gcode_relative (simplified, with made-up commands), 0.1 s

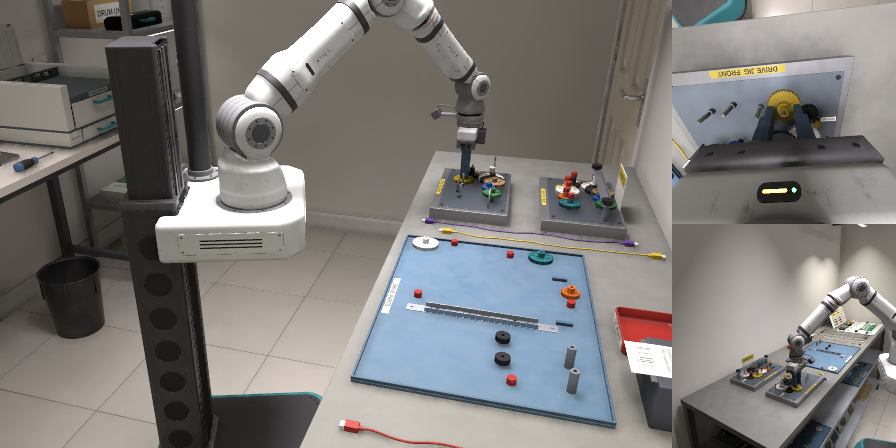R 598 277 66, 0 0 -100, 33 94 -1, 27. Base. Camera 174 -1234 615, 5 91 -42, 100 -5 0

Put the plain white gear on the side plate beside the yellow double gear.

G91 G1 X-3.1 Y-6.2 Z11.2
